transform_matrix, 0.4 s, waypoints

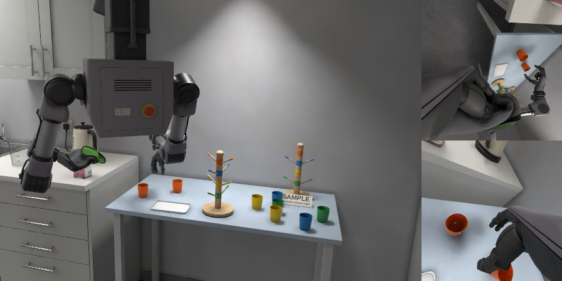R 592 -273 935, -15 -4 -99, 96 23 -15, 74, tips 15 2 124, 25 91 125, 5 92 125, -11 40 66, -27 38 60. L 421 105 1091, 2 -96 26, 17 26 95, 2, tips 10 -31 125, 21 -48 125, 5 -48 126, -12 -43 56, -28 -40 51. Base. Camera -1342 256 1568, 90 -39 -22, -39 -92 3
right matrix: -0.237 0.961 -0.146 0.592 0.971 0.233 -0.044 -0.273 -0.009 -0.152 -0.988 0.935; gripper: 0.074; thumb: 0.015 0.002 0.124; index: 0.025 0.091 0.125; middle: 0.005 0.092 0.125; ring: -0.011 0.040 0.066; little: -0.027 0.038 0.060
left matrix: 0.985 0.174 0.022 0.421 -0.025 0.264 -0.964 0.105 -0.173 0.949 0.264 1.091; gripper: 0.002; thumb: 0.010 -0.031 0.125; index: 0.021 -0.048 0.125; middle: 0.005 -0.048 0.126; ring: -0.012 -0.043 0.056; little: -0.028 -0.040 0.051
base: 0.000 0.000 0.000

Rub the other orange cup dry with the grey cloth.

right matrix: 0.132 0.982 -0.136 0.595 0.991 -0.130 0.024 -0.381 0.006 -0.138 -0.990 0.920; gripper: 0.075; index: 0.024 0.091 0.125; ring: -0.012 0.041 0.065
left matrix: 0.984 0.174 0.022 0.421 -0.025 0.263 -0.964 0.105 -0.174 0.949 0.264 1.091; gripper: 0.000; thumb: 0.017 -0.055 0.117; index: 0.020 -0.037 0.120; middle: 0.005 -0.037 0.120; little: -0.027 -0.040 0.051
